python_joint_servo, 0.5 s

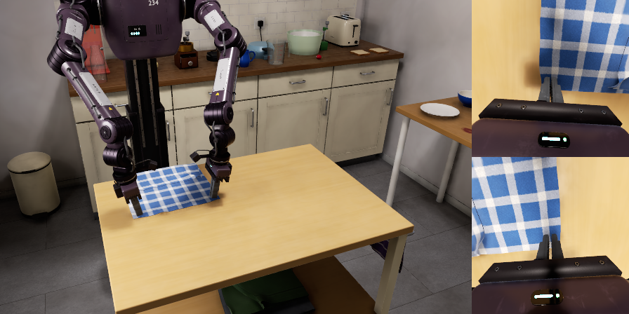R joints 73 15 -123 44 -45 20 41, 581 -160 835, 0 18 -98, 100 0 0, 5. L joints 73 7 -125 43 -44 20 48, 576 95 835, 0 -17 -99, -100 0 0, 3. Torso joints 879. Base. Camera 1693 -272 1597, -82 33 -47, 37 93 0
right.servo_j([1.277, 0.255, -2.142, 0.773, -0.781, 0.352, 0.717])
right.gripper.move(0.005)
left.servo_j([1.279, 0.120, -2.179, 0.746, -0.773, 0.345, 0.834])
left.gripper.move(0.003)
torso.move(0.879)
base.move(0.000, 0.000, 0.000)

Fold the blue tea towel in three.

right.servo_j([1.271, 0.252, -2.143, 0.766, -0.778, 0.353, 0.715])
right.gripper.move(0.000)
left.servo_j([1.272, 0.115, -2.183, 0.734, -0.771, 0.350, 0.832])
left.gripper.move(0.000)
